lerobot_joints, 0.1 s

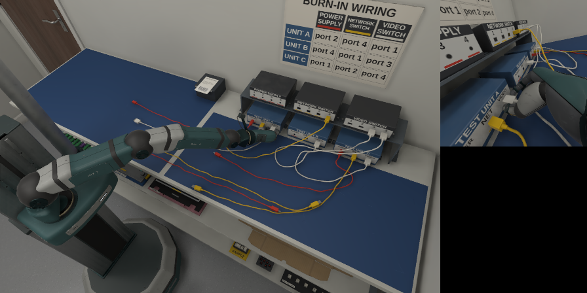R joints -54 79 43 -6 69, 548 727 892, -8 85 -53, 100 9 0, 13, tips 15 28 124, 15 66 126, 7 45 63. Torso joints 632. Base. Camera 834 -40 1819, -38 49 -78, 86 50 -10
{"j1.pos": -53.7, "j2.pos": 78.9, "j3.pos": 42.5, "j4.pos": -6.5, "j5.pos": 69.5, "grip.pos": 14, "thumb_x.pos": 14.9, "thumb_y.pos": 27.6, "thumb_z.pos": 124.2, "index_x.pos": 15.2, "index_y.pos": 66.1, "index_z.pos": 125.8, "middle_x.pos": 6.7, "middle_y.pos": 45.1, "middle_z.pos": 63.3, "t1.pos": 632.0, "forward.pos": 0.0, "left.pos": 0.0, "turn_left.pos": 0.0}

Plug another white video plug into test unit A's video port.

{"j1.pos": -53.4, "j2.pos": 75.6, "j3.pos": 47.2, "j4.pos": -7.8, "j5.pos": 69.3, "grip.pos": 17, "thumb_x.pos": 15.0, "thumb_y.pos": 25.1, "thumb_z.pos": 124.3, "index_x.pos": 15.2, "index_y.pos": 68.7, "index_z.pos": 124.9, "middle_x.pos": 6.7, "middle_y.pos": 44.1, "middle_z.pos": 67.3, "t1.pos": 632.1, "forward.pos": 0.0, "left.pos": 0.0, "turn_left.pos": 0.0}
